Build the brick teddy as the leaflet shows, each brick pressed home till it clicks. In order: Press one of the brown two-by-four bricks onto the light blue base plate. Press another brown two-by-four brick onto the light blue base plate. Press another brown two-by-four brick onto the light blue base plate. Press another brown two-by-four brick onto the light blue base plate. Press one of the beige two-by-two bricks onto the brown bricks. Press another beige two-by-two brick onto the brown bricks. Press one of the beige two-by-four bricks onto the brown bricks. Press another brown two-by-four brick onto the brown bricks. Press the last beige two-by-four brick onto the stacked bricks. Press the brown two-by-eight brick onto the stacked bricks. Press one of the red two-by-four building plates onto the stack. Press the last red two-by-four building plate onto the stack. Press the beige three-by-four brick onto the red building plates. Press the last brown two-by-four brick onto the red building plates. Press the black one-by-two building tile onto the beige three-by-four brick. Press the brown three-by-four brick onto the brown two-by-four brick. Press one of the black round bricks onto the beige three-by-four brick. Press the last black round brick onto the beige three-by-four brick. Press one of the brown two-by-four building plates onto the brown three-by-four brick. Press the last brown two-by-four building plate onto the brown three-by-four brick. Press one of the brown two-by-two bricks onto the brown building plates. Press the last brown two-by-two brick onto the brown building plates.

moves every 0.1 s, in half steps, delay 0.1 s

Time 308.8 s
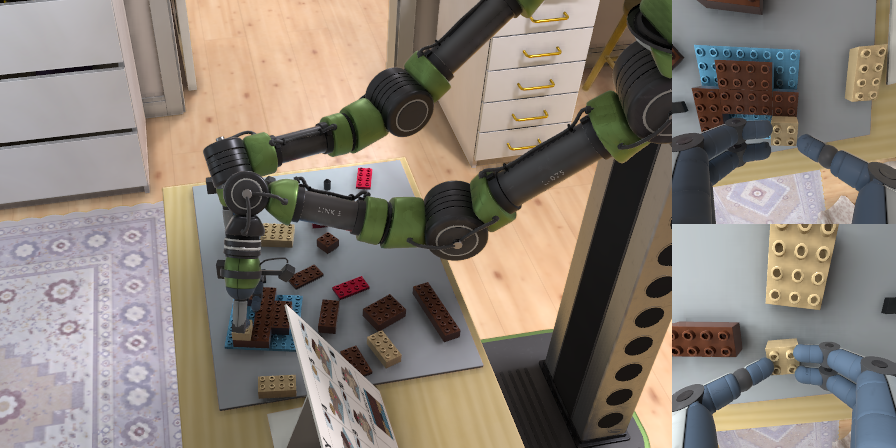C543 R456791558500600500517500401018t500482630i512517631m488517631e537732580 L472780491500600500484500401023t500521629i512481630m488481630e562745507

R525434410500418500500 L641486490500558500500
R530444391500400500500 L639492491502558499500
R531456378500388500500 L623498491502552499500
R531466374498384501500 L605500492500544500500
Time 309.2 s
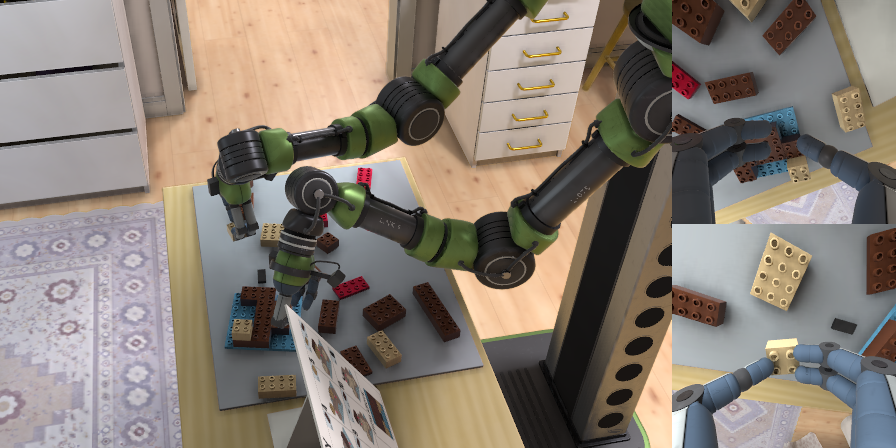C543 R460780543500600500559500419018t500482630i512517631m488517631e543735575 L494778489499600500453500412023t500521629i512480630m488481630e584759505

R533478373498382501500 L580500496500534500500
R530488379498388501500 L557500498499524498500
R526510400499408503500 L533500501
R519528428499432503500
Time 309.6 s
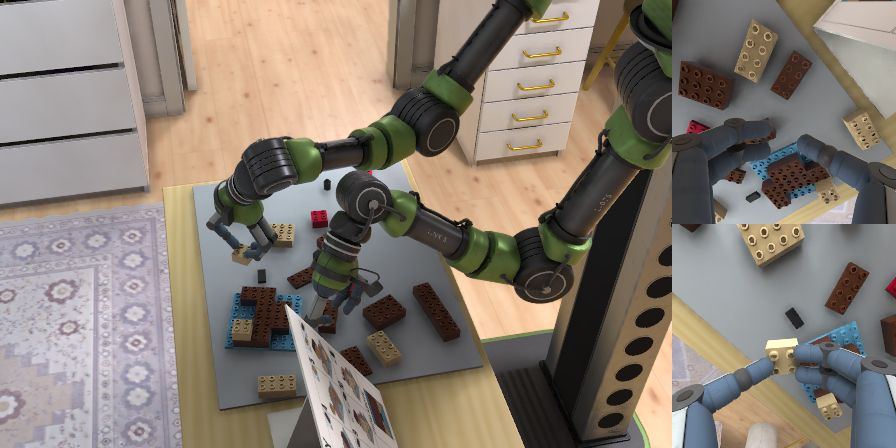C543 R465777522501600500596499472018t500482630i512517631m488517631e548737570 L507778488500600500437500422023t500521629i512480630m488481630e595763505

R511540461498460501500 L505500501500502500500
R506538482
R502526496
hold
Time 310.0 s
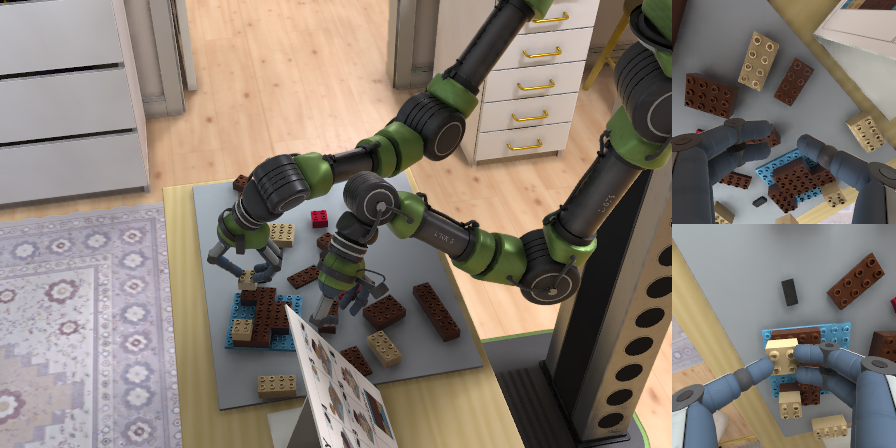C543 R466783515500600500600500496018t500482630i512517631m488517631e550738570 L508778488500600500436500423023t500521629i512480630m488481630e596763504

R504504502
hold
hold
R501498502
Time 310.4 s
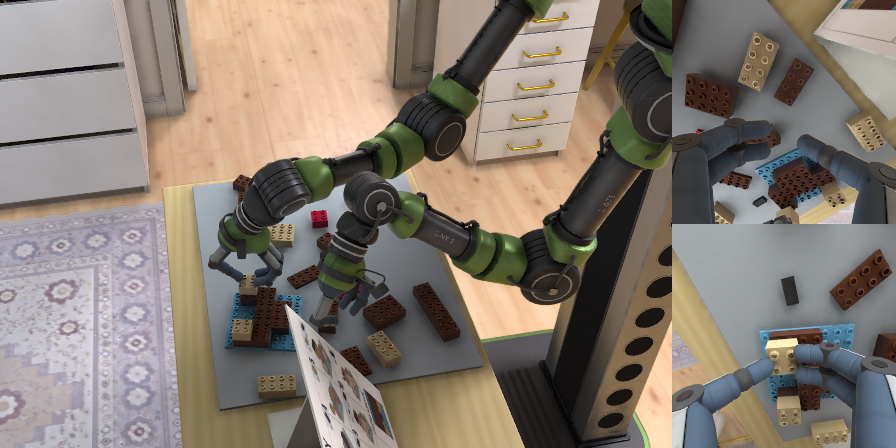C543 R466784515500600500600500496018t500482630i512517631m488517631e550738570 L508778488500600500436500423023t500521629i512480630m488481630e596763504

R501500502
R502506503
R502510503
R502512503
R501510502
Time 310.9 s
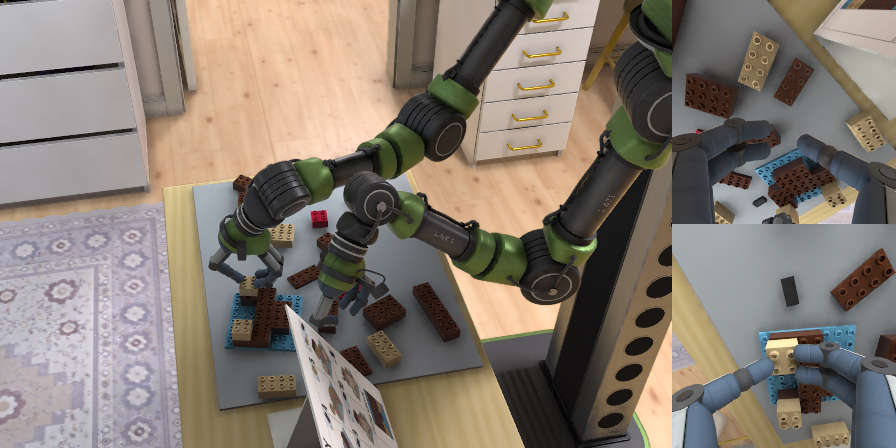C543 R466786515500600500600500496018t500482630i512517631m488517631e550738570 L508778488500600500436500423023t500521629i512480630m488481630e596763504

R503512501
R503514501499502498500
R504520502499502494500
R501526502499502491500
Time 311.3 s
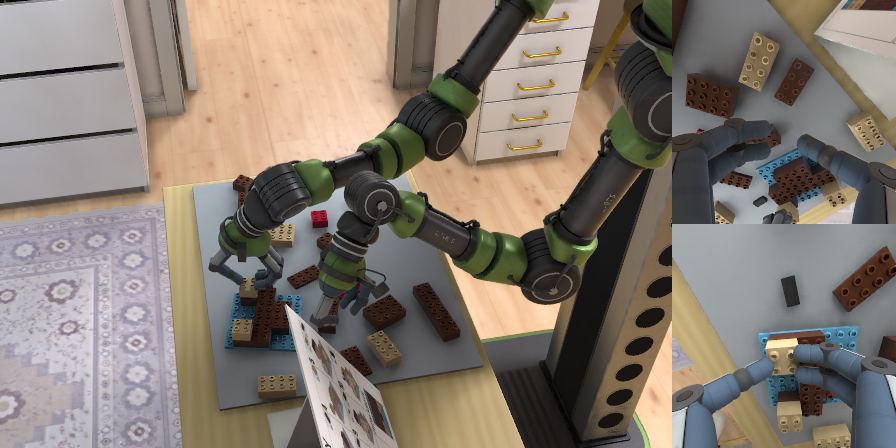C543 R466786515500600499600500495018t500482629i512517630m488517630e550738570 L509778488500600500436500423023t500521629i512480630m488481630e596763504

R501530502500500488500
R502526503501500490500i500490495m500491497
hold
R504520502501500497500
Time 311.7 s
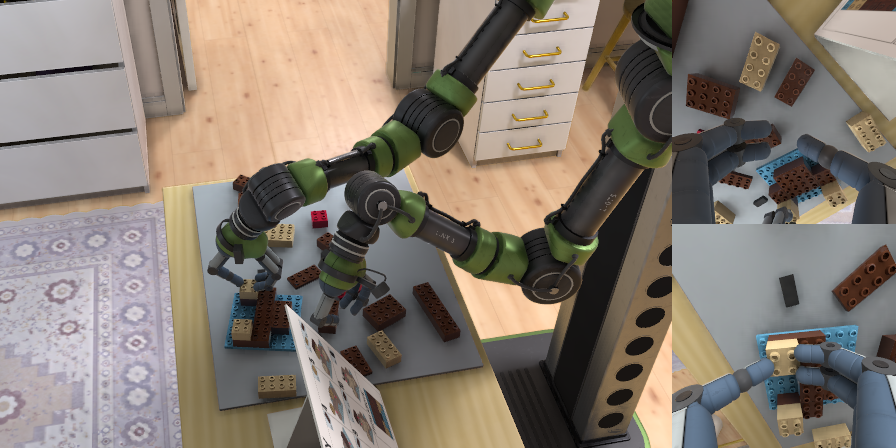C543 R466788515505600499600495495019t500482628i512518630m488518630e548736569 L509778488500600500436500423023t500521629i512480630m488481630e596763504

R504512502501500502500
R504508502502500503500
R505504501502500508500
R505502501502500508500
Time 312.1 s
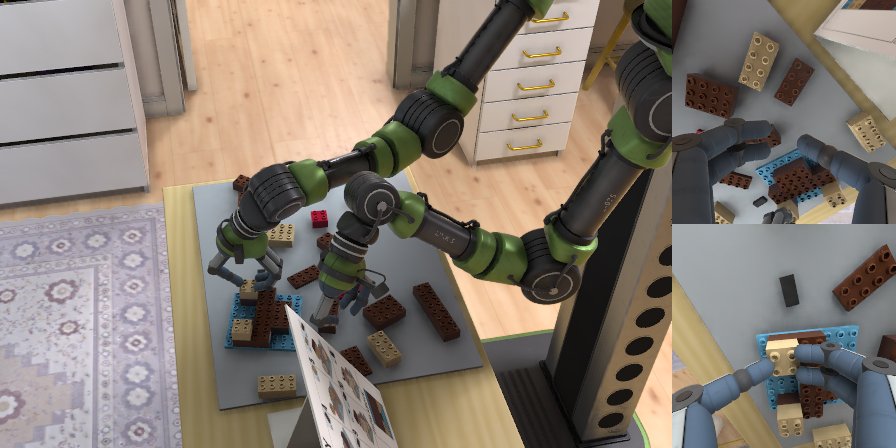C543 R466788515503600499600497495018t500482629i512518630m488518630e549737570 L508778488500600500436500423023t500521629i512480630m488481630e596763504

hold
R504502502
hold
Rt500514492i500491496
hold
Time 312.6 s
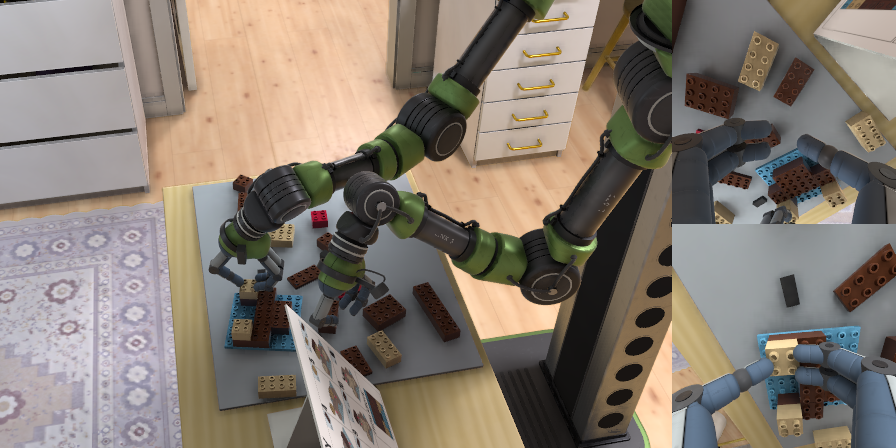C543 R466788515500600499600500495018t500482629i512517630m488517630e550738570 L508778488500600500436500423023t500521629i512480630m488481630e596763504

Rt500510494i500493497m500493498 L504496502
R504500502t500504498i500497499m500497499 L514492503
Rt500499500i500501500m500501500 L525484506
Rt500498500i500502500m500502500 L543472509
R502496503 L557462512
